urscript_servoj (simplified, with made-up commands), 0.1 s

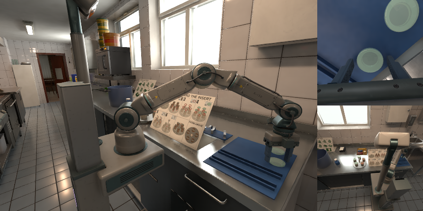R joints 36 58 -22 64 22 63 -107, 512 -479 30, 0 1 -100, 76 -65 0, 71. Torso joints 564. Base. Camera -233 -610 429, 59 76 -25, 78 -62 -3
servoj([0.6199, 1.0124, -0.3913, 1.1090, 0.3757, 1.0913, -1.8743])
rq_move(90)
set_torso([0.564])
set_base([0.000, 0.000, 0.0000])

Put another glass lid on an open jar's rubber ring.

servoj([0.6212, 1.0189, -0.3890, 1.1085, 0.3761, 1.0855, -1.8741])
rq_move(141)
set_base([0.000, 0.000, -0.0003])
